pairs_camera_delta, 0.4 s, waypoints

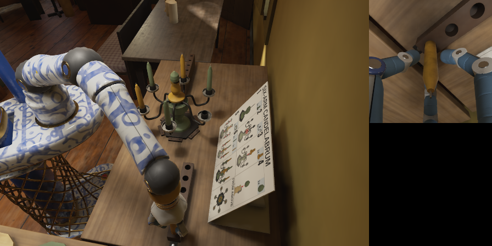R -34 283 687, 5 68 73, 98 -16 9, 32, tips 0 -24 146, 21 11 147, -21 12 147. Base. Camera 1551, -5 -69 -72

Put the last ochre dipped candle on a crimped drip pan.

position x=+0 y=+2 z=+2 rotation rx=-0.1 ry=+0.1 rz=-0.1 grip=-6 thumb thumb_x=+0 thumb_y=+5 thumb_z=+0 index index_x=-6 index_y=-2 index_z=+0 middle middle_x=+5 middle_y=-3 middle_z=+0 | base forward=+0 left=+0 turn_left=+0.0
